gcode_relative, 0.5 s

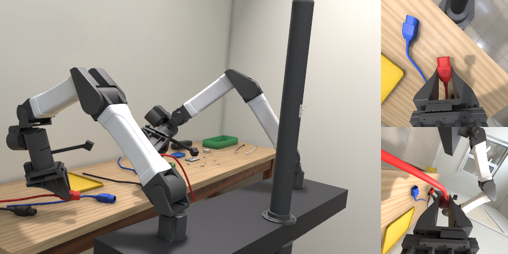R 378 48 146, -25 94 -25, -32 17 93, 21. L 451 309 53, -14 -21 -97, -80 60 -2, 29. Camera -497 936 439, 63 -76 -15, -76 -64 7

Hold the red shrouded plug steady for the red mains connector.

T1 G91 G1 X0.0 Y0.0 Z0.0 A0.0 B0.0 C0.0 S11.1
T2 G91 G1 X5.9 Y-73.4 Z95.2 A-3.9 B-13.3 C4.0 S19.0
